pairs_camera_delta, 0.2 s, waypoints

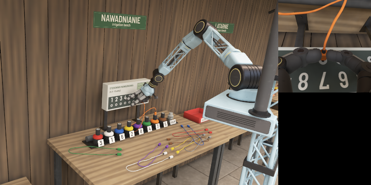R 13 75 2076, -46 72 52, -71 6 -70, 7, tips 0 -18 157, 30 126 155, 0 13 159, -30 127 155. Camera 868, 8 -96 -28

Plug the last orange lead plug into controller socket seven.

position x=-2 y=-1 z=+1 rotation rx=-0.4 ry=-0.4 rz=-0.4 grip=-7 thumb thumb_x=+0 thumb_y=+16 thumb_z=-10 index index_x=+0 index_y=-1 index_z=+0 middle middle_x=+0 middle_y=-26 middle_z=-18 ring ring_x=+0 ring_y=+0 ring_z=+0
